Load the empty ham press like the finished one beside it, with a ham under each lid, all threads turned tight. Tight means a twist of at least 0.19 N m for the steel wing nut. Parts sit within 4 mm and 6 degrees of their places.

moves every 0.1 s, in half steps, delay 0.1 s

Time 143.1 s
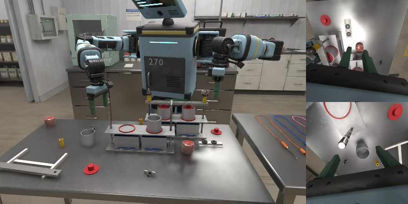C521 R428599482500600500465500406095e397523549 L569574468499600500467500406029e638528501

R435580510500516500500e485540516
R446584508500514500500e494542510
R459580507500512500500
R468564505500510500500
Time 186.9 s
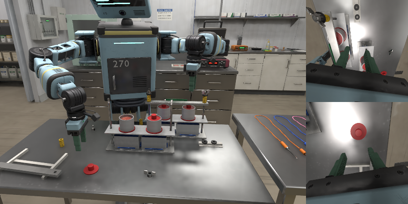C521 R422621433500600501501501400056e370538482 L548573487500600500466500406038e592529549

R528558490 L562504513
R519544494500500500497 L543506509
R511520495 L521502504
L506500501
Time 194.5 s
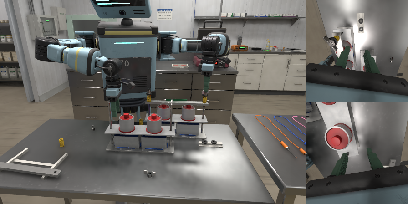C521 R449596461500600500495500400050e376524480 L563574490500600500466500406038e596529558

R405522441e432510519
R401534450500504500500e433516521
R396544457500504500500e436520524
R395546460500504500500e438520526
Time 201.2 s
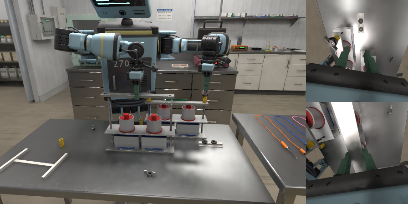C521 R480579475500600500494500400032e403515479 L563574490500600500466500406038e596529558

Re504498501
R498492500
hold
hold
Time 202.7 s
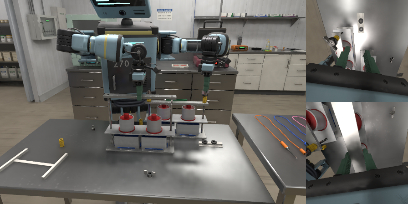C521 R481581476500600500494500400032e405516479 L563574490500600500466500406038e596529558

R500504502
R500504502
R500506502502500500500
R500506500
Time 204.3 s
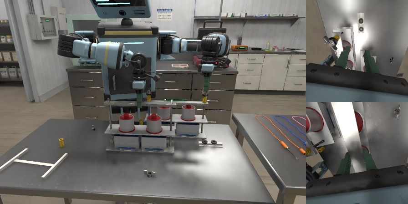C521 R481590477500600501494501400032e406520479 L563574490500600500466500406038e596529558

hold
hold
R498518500
R498540500
R498548502
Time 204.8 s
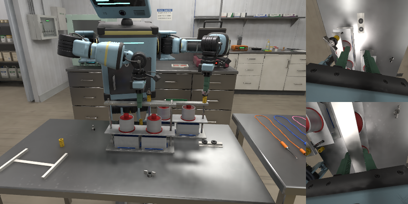C521 R481591476500600501494501400032e406521479 L563574490500600500466500406038e596529558

R500536500
R500524500
R500514502
hold
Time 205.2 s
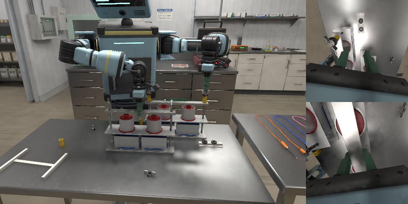C521 R481601476500600501494501400032e406527478 L563574490500600500466500406038e596529558

R500496500
hold
hold
R500500502500500500512
hold
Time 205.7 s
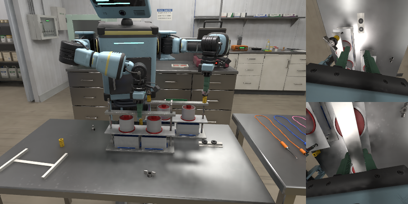C521 R481602476500600501494501400034e407528478 L563574490500600500466500406038e596529558

hold
hold
R498498500
R500476498e498480500
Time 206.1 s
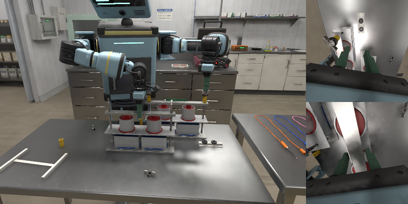C521 R481602477500600501494501400044e407528478 L563574490500600500466500406038e596529558

R500454498e496468501
R495456497
R489472494
R476482485
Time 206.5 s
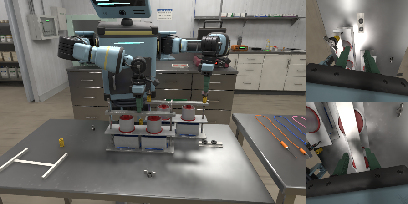C521 R480595476500600501494501400044e406523478 L563574490500600500466500406038e596529558

R458484474
R432484462
R412484452e418486501
R403490448e413488507
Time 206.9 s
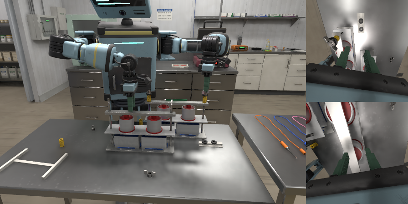C521 R469591470500600501494501400044e396521478 L563574490500600500466500406038e596529558

R401496450500498500500e414496511
R398504455e413502513
R395506460498498500500e414504519
R394508466498498500500e415504525
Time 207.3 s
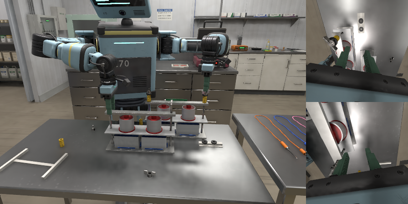C521 R447591459501600501495501400044e377520480 L563574490500600500466500406038e596529558

R393506468500498500500
R392512473500496502500
R396512474
R407510477
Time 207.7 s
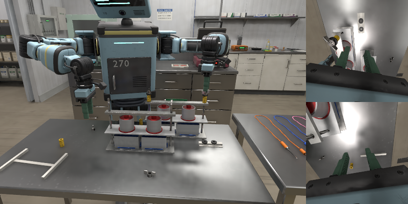C521 R423593453500600500497500400044e358522487 L563574490500600500466500406038e596529558

R420508481500498500500e451502529
R442506486
R461504490
R480502494
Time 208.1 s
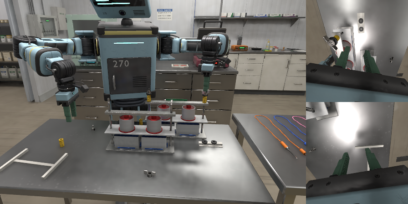C521 R407595449501600500498500400044e347523493 L563574490500600500466500406038e596529558

R493500497
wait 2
B499500500
B492503500
B479507500
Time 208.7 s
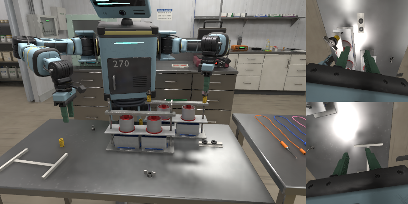C521 R406595449500600500498500400044e346524494 L563574490500600500466500406038e596529558

B465512499
B454515499
B447517499
B446518499
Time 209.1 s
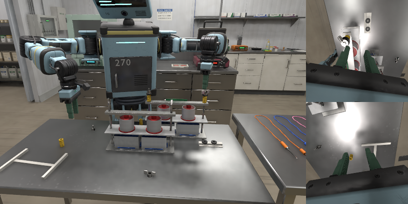C521 R407595463500600501498501400044e347523508 L564574504500600501466501406038e598529572

B451516499
B461513499
B473509499
B488504500
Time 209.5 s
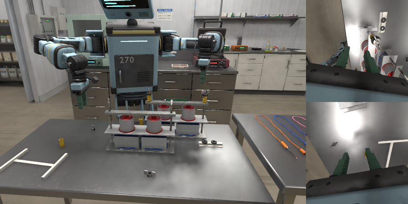C521 R409594486500600500498500400044e349523531 L567574527500600500466500406038e600529594

hold
hold
hold
hold
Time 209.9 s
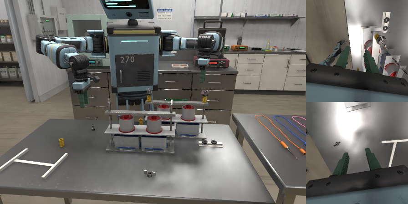C521 R409595488500600500498500400044e350523534 L567574529500600500466500406038e600529597

hold
hold
hold
R500496500
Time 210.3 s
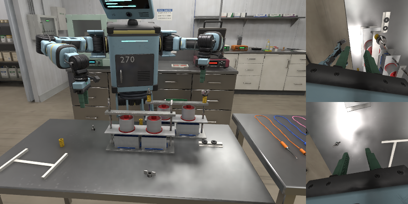C521 R409594489500600500498500400044e350523534 L567574529500600500466500406038e600529597

R498492502
hold
R496504499
R477526491
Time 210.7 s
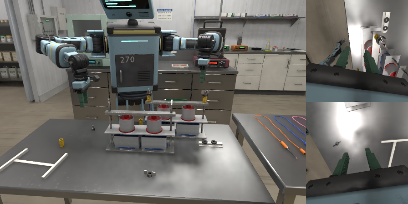C521 R409594489500600500498500400044e349523534 L567574529500600500466500406038e600529597

R455552483
R438574477500498500500
R429584475
R425590473e488532511
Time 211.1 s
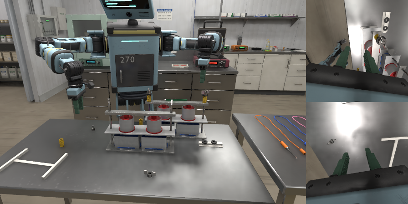C521 R401604486500600501498501400044e347528536 L567574529500600500466500406038e600529597

R425588473498498500500e495530505
R431580474
R440572478
R453556484
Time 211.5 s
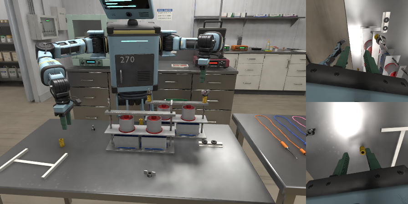C521 R383625479500600500500500400044e346537538 L567574529500600500466500406038e600529597

R466538487500498500500
R484518493
hold
R500500500
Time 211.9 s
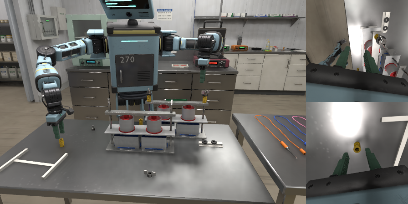C521 R377632477500600500501500400044e346540537 L567574529500600500466500406038e600529597

hold
R500502500
R502510500
R502520500
R500530500
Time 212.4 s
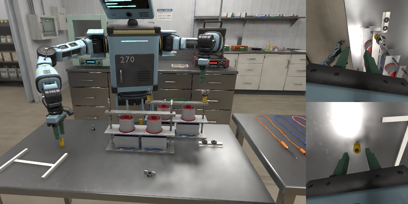C521 R377633477500600500501500400044e347540537 L567574529500600500466500406038e600529597

R500534500
R500532500
R502526500
R500522500
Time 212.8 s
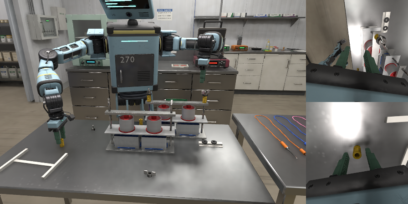C521 R377640477500600500501500400044e349544536 L567574529500600500466500406038e600529597

R500514500
R500508500
hold
R500500500
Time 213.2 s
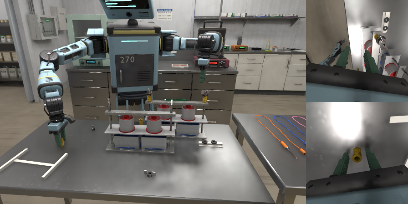C521 R377643477500600500500500400044e350546536 L567574529500600500466500406038e600529597

R500500500500500500460
R500500500500500500460
R500500500500500500462
hold
